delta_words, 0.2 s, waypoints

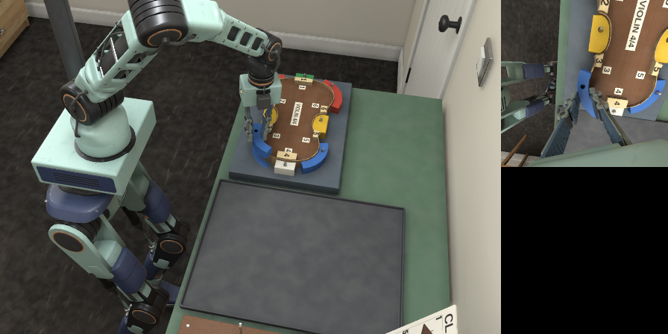R 17 1039 1042, -4 100 -1, 98 5 20, 24. Base. Camera 1150, 0 75 66, 100 0 0

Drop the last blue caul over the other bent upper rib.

R down 4 tipnear 1 tipleft 1 close 11 B500500500
